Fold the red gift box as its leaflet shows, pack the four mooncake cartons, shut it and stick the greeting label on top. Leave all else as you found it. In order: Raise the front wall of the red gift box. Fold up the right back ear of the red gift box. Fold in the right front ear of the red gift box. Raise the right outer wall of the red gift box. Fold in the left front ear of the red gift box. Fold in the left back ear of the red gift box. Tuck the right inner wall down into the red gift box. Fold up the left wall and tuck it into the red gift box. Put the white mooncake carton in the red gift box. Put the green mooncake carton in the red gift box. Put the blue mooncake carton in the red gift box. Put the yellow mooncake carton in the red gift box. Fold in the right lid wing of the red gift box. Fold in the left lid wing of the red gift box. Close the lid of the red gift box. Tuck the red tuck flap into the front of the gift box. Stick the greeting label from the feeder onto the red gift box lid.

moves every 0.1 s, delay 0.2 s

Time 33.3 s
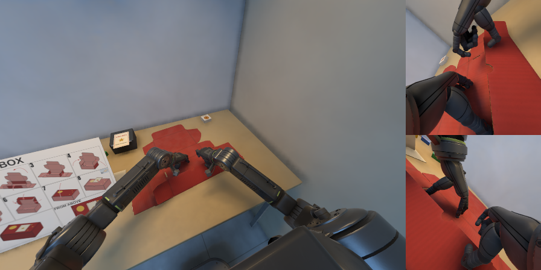C543 R498641356485597520440475576027t513512590i513567591m505537563r492534556l482533550e576618285 L472649352499600501445501417081t512510603i518411604m504411605r489410602l476412586e423603268 E477543

Rt498504499
hold
hold
Rt498503499
hold
hold
Rt498503499
hold
Rt498502499
hold
Rt498502500 Lm505512503
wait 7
Rt499502499
R499504502501500502500 L501513497
R505495493506500505500 L501504497
R511483482510499508500 L501493496
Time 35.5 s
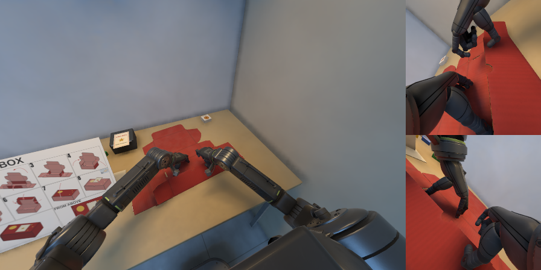C543 R498640356485597519440475576028t513511591i513567591m505537563r492534556l482533550e576618285 L472649352499600502445501417081t512510603i518411604m503410605r489410602l476412586e423603268 E477543

R515469487507496506500 L501476496
R515459497502493501500 L501459496
R510464503498493499500t500499500 L500444497m499498499
L499442498m496492498e486470515
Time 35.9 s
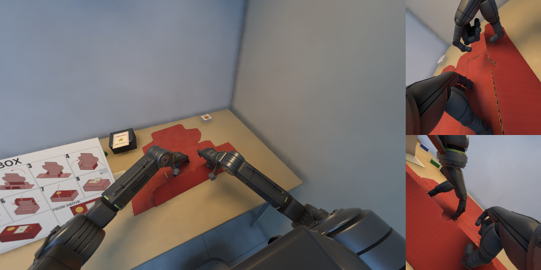C543 R500636351479594526441467573027t512513590i513567591m505537563r492534556l482533550e582617278 L473646350498600498444497417081t512510603i518411604m508418608r489410602l476412586e423602267 E477543

Rt501498501 L499457499m496491498e487472513
L499475499499500500500m497493498
hold
hold
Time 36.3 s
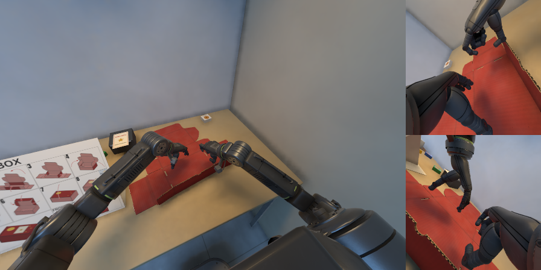C543 R503628353479595523436469570027t512512590i513567591m505537563r492534556l482533550e586612284 L473630349497600496444495417081t512510603i518411604m505414606r489410602l476412586e419594271 E477543

L500499498
hold
hold
R500499498
R500499497 L499500498
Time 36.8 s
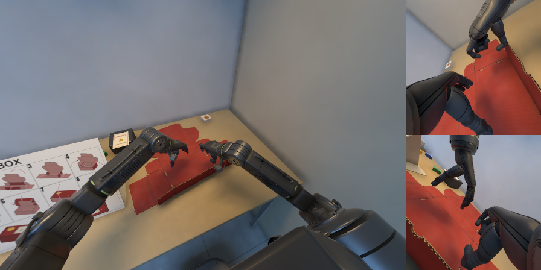C543 R503627352479595523436469570028t513511591i513567591m505537563r492534556l482533550e586611284 L473627349497600496444495417081t512510603i518411604m504410605r489410602l476412586e418592272 E477543

L499500497
hold
R499499498
hold
L500499499
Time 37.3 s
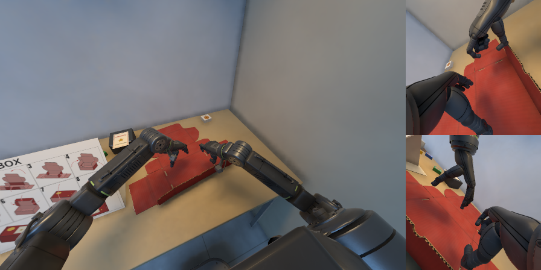C543 R503627352479595523436469570028t513511591i513567591m505537563r492534556l482533550e586611284 L472627349497600496444495417081t512510603i518411604m504410605r489410602l476412586e417592272 E477543

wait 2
B501498500
B508490499
B516479499
B522472499
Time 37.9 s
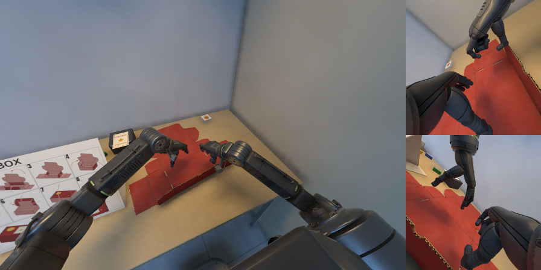C543 R503627352479595523436469570028t513511591i513567591m505537563r492534556l482533550e587611284 L473627349497600496444495417081t512510603i518411604m504410605r489410602l476412586e418592272 E477543

B521473498
R502500500 B514482498
hold
hold
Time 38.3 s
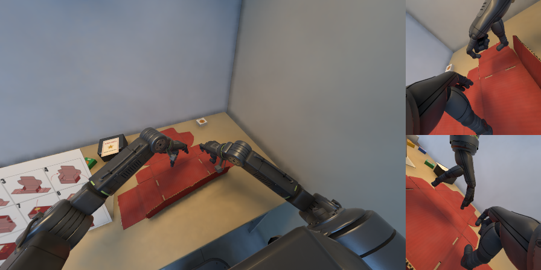C543 R502628351478595522436469570028t513511591i513567591m505537563r492534556l482533550e584611281 L472628348497600495444494418081t512510603i518411604m504410605r489410602l476412586e416592269 E477543

R497496494501500499500
hold
R502502504
hold
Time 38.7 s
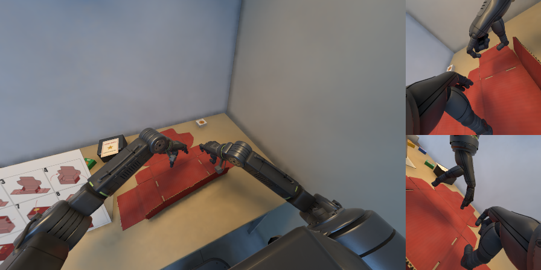C543 R503627352479595523436469570028t513511591i513567591m505537563r492534556l482533550e587612285 L473627349497600496444495417081t512510603i518411604m504410605r489410602l476412586e418592273 E477543

hold
hold
hold
R500500499
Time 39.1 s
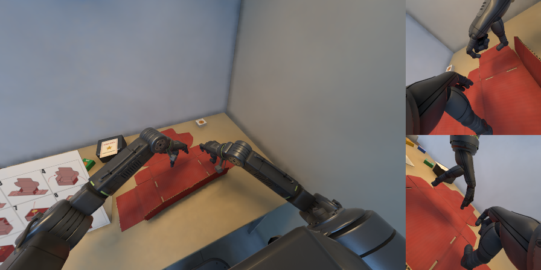C543 R503627352479595523436469570028t513511591i513567591m505537563r492534556l482533550e586611284 L472627349497600496444495417081t512510603i518411604m504410605r489410602l476412586e417592272 E477543

hold
hold
hold
hold
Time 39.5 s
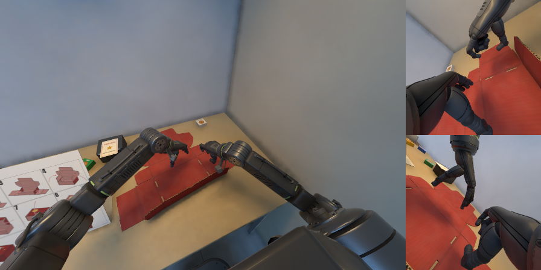C543 R503627352479595523436469570028t513511591i513567591m505537563r492534556l482533550e586611284 L473627349497600496444495417081t512510603i518411604m504410605r489410602l476412586e417592272 E477543

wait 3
R499500500500499500500 L498501497
R499503505501493499500 L489509486500498500500e485503489
R499507512502486498500 L479519473500496500500
R499510517502480497500 L474528467500495500500
R500511519502478496500 L475535469500496500500
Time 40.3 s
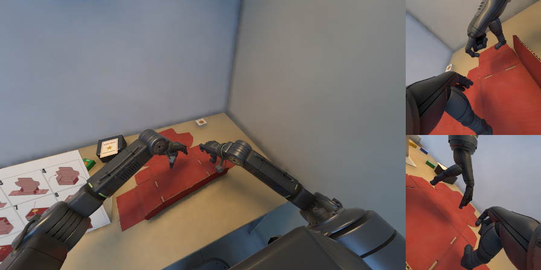C543 R503628353479595522433469567029t513511591i513567591m505537563r492534556l482533550e587611284 L471629347497600496445495417081t512510603i518411604m504410605r489410602l476412586e416593271 E477543

R501511520502477497500 L483540478
R501511521503477497500 L491542488
R501510522503477497500 L497536493
R501510522503478497500 L498528496
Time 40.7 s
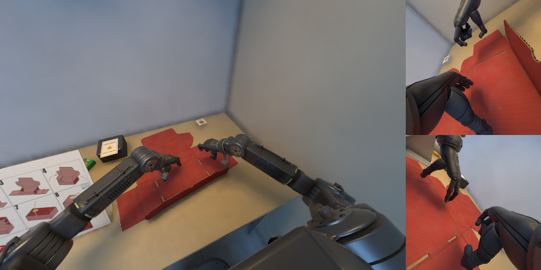C543 R503632358478596519419471551029t513511591i513567591m505537563r492534556l482533550e589604293 L464639339497600496448495415081t512510603i518411604m504410605r489410602l476412586e409598261 E477543

R500510521503478497500 L498521496
R499510520503477497500 L498517496
R499511520503477497500 L498516496
R498512521503477497500
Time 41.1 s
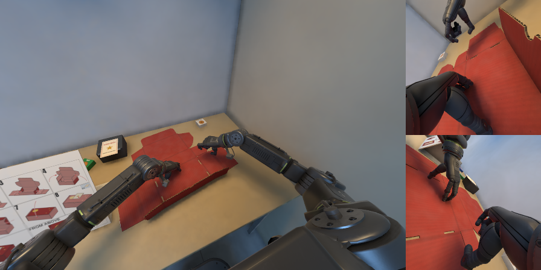C543 R503636367477596516407473525029t513511591i513567591m505537563r492534556l482533550e585600300 L463648338498600497448496415081t512510603i518411604m503410604r489410602l476412586e409602259 E477543

R498512522503477497500 Lm500502503
R499514521503477496500 Lm500503504
R499520518502480497500
R499526514502485497500 Lm500503504
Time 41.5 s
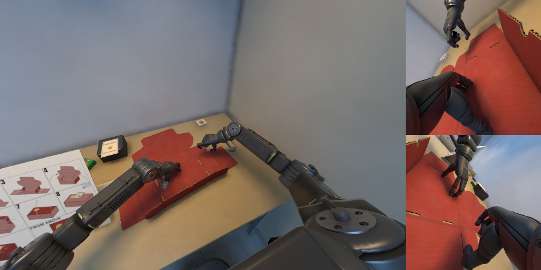C543 R502640374476596513403476499029t513511591i513567591m505537563r492534556l482533550e575600308 L463649338499600500448499415081t512510603i518411604m503409603r489410602l476412586e409603258 E477543

R499522508501491498500 Lm500503504
Lm500504504
Lm500504505
R500502501
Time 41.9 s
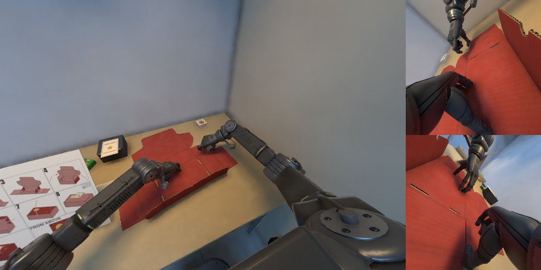C543 R502647378477597510404479483029t513511591i513567591m505537563r492534556l482533550e564599314 L463649338499600501448500415081t512510603i518411604m504409604r489410602l476412586e409603258 E477543

R500501501
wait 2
Lm500504503
hold
R501501503
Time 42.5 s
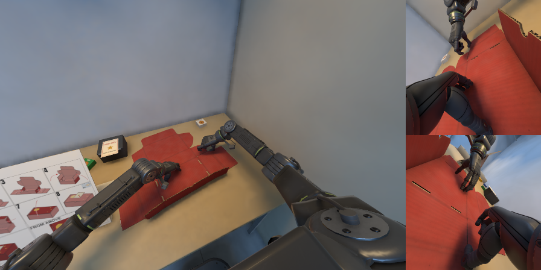C543 R502648378477597510404479482029t513511591i513567591m505537563r492534556l482533550e563599315 L463649339499600501448501415081t512510603i518411604m504409605r489410602l476412586e408603258 E477543

R501502504 Lm500505503
hold
R500501502
hold
hold
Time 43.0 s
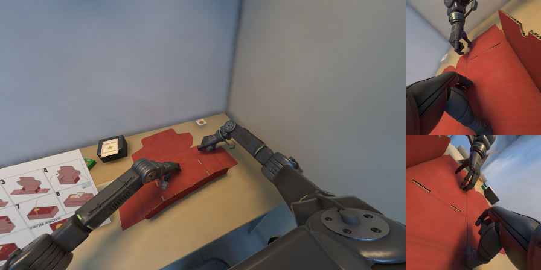C543 R502648379477597510404479482029t513511591i513567591m505537563r492534556l482533550e562599315 L463649339499600501448501414081t512510603i518411604m504410605r489410602l476412586e408603258 E477543

hold
hold
Lm499505503
hold
hold
Lm499506502
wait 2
Lm500506503
hold
R499498502500499500500 L498510498
R495489507500498500500 L498498498m500506504
R492484513500496500500 L499483498
R491495515500496500500 L499462498
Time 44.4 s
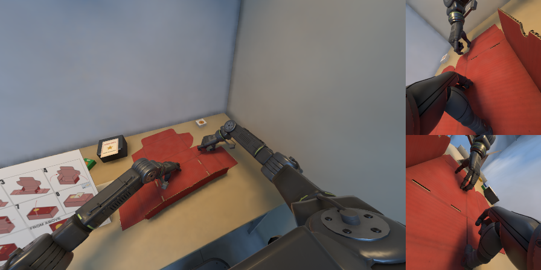C543 R502648379477597510404479482029t513511591i513567591m505537563r492534556l482533550e562599315 L463649339499600501448500415081t512510603i518411604m503410604r489410602l476412586e409603258 E477543

R492507512500496500500 L500448500497499501500
R494510505 L499459505499497501500m500497498
R497506501 L499484510499495500500m500495497
L499515510499495500500e509501506
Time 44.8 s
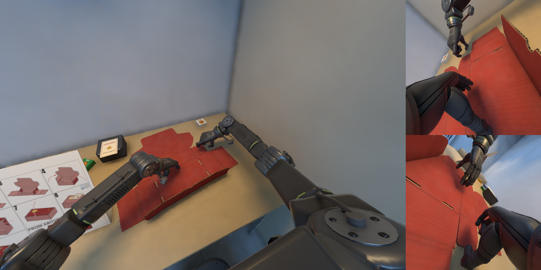C543 R500646382477597509405479478029t513511591i513567591m505537563r492534556l482533550e556595317 L463640337498600496448496414081t512510603i518411604m503416608r489410602l476412586e407600258 E477543

R500501499 L499535507e510508501
L499539502
L498534498
L498527496
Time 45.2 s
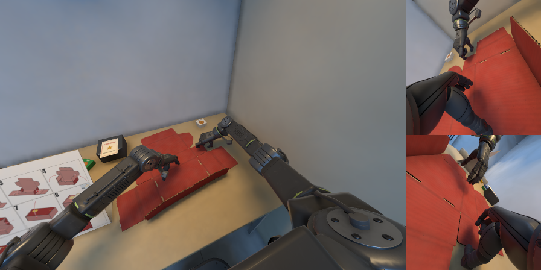C543 R499648383476597509405479477029t513511591i513567591m505537563r492534556l482533550e552594319 L463640340498600495453494412081t512510603i518411604m503411605r489410602l476412586e409599261 E477543

L498522496
hold
L498515497
hold
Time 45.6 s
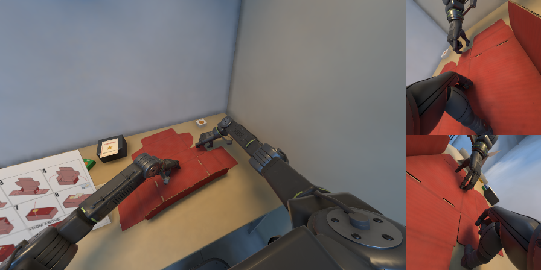C543 R499648383477597509405479477029t513511591i513567591m505537563r492534556l482533550e552594319 L463648341498600497453496412081t512510603i518411604m503410604r489410602l476412586e410602260 E477543

Lm501501503
Lm500501504
Lm500502504
Lm500502504
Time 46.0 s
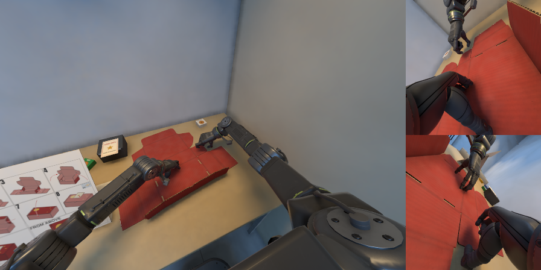C543 R499648384477597509405479477029t513511591i513567591m505537563r492534556l482533550e551594320 L462649341499600500453499412081t512510603i518411604m503409603r489410602l476412586e410603259 E477543

Lm500502504
Lm500502504
Lm500502504
hold
Lm500501504
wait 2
R500507501500500499500
R500515501 Lm499501502
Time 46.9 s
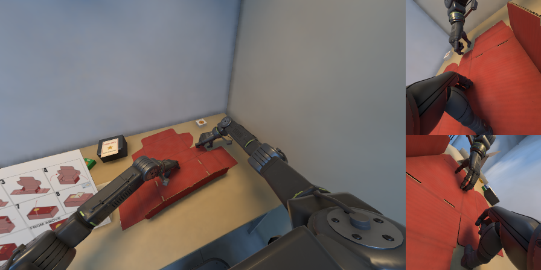C543 R499648384477597509405479477029t513511591i513567591m505537563r492534556l482533550e551594320 L462649342500600501453501412081t512510603i518411604m504410606r489410602l476412586e410603259 E477543

R498516500500500498500
R496511499
R494506498
R493504497500500500500
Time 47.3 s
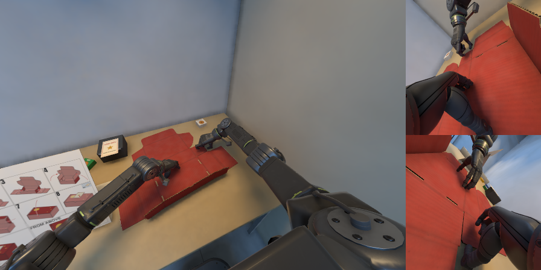C543 R499651384478597509405480477029t513511591i513567591m505537563r492534556l482533550e549594321 L462649342500600501453501412081t512510603i518411604m504410606r489410602l476412586e409603259 E477543

R495500497499500506500
R497494498497499513500t500500499
R498489499496499519500t501501499
R497484499496499520500 Lm500501502
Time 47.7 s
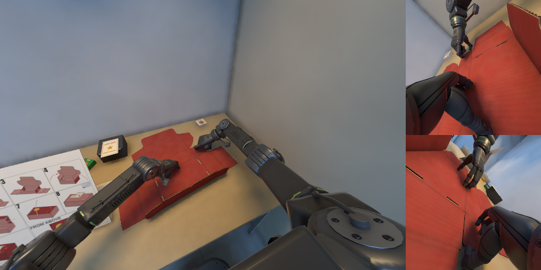C543 R498652384478597510405481477029t512511591i513567591m505537563r492534556l482533550e549594320 L462649342500600501453501412081t512510603i518411604m503410606r489410602l476412586e409603260 E477543

R494480497497501518500t503502499
R489476495497503514500
R482474491497505509500t503504499
R474472486497506505500e525518485 Lm500499501
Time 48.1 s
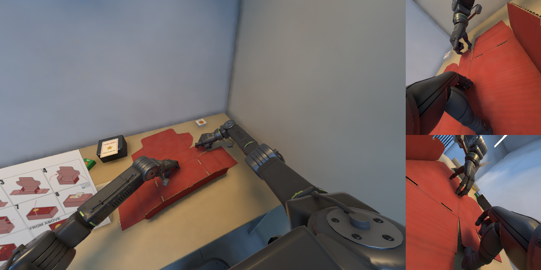C543 R497647383459591506411461477031t511509591i513567591m505537563r492534556l482533550e549594320 L462649341499600501453501412081t512510603i518411604m503411605r489410602l476412586e409603259 E477543

R465476481496507500500t503504499
R458483477495507496500t504504499 Lm501499502
R453495474495507492500 Lm502499502
R457500476498507490500
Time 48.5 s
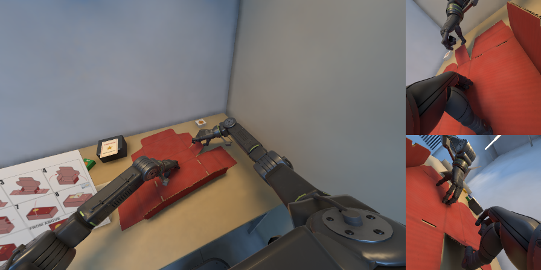C543 R491637380454589507412455484029t510511590i513567591m505537563r492534556l482533550e556599316 L461649342499600501453500412081t512510603i518411604m502411605r489410602l476412586e408603259 E477543

R461509477499507488500 L500513498m500500503
R464518479500507487500
R468527483500507489500t500499500
R473533486500507493500 Lm500501503
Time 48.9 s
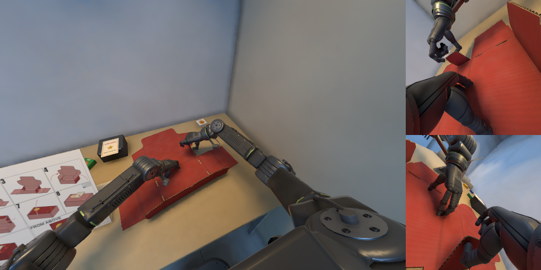C543 R478636372465593507406465493027t515513590i513567591m505537563r492534556l482533550e557602314 L462649342499600501453500412081t512510603i518411604m504410604r489410602l476412586e410603259 E477543

R481529491500505496500t499498500
R490519495
hold
Rt499499500
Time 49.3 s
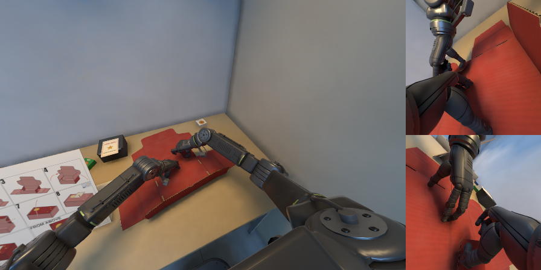C543 R469646367475596509403475500027t514512590i513567591m505537563r492534556l482533550e553604313 L462649342499600501453500412081t512510603i518411604m504410605r489410602l476412586e410603259 E477543

Rt499499500
hold
hold
Rt500499500
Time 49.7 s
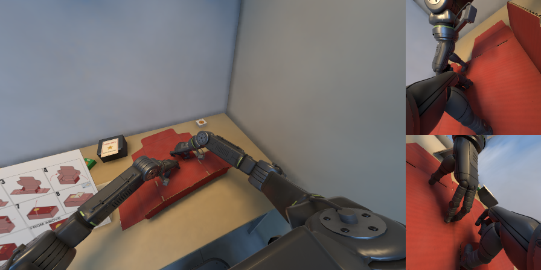C543 R468647366476597509403476501028t513511590i513567591m505537563r492534556l482533550e552605312 L462649342499600501453501412081t512510603i518411604m503410605r489410602l476412586e410603259 E477543

hold
hold
hold
Lm500501503
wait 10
R509486506500498501500 L500503498
R518473512500495502500 L500491498
R529466518500493504500 L500474499
R536466519500494505500 L501456499
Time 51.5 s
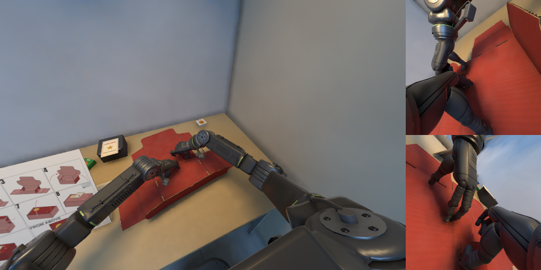C543 R469645367476597509403475500029t513511591i513567591m505537563r492534556l482533550e552605312 L462648341499600500453499412081t512510603i518411604m503409606r489410602l476412586e410603259 E477543

R539464513498501503500t500501500 L501443498m500500499
R538461504496510500500 L500442497m500500498
R535467495495517497500 L500458498
R532477489495521496500e544489491 L500476499
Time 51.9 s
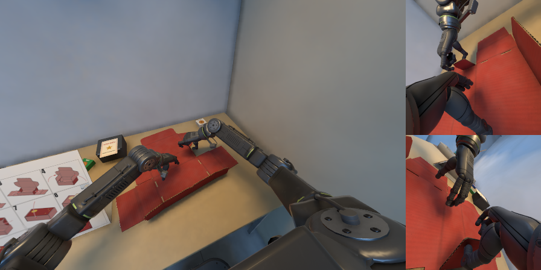C543 R480634371471596507404472497029t513511591i513567591m505537563r492534556l482533550e559600313 L462635340498600496453495412081t512510603i518411604m503411607r489410602l476412586e408598260 E477543

R529487485495522495500 L500491499m500499499
R528491482495522495500
R527493481495522495500
R526494481496521496500
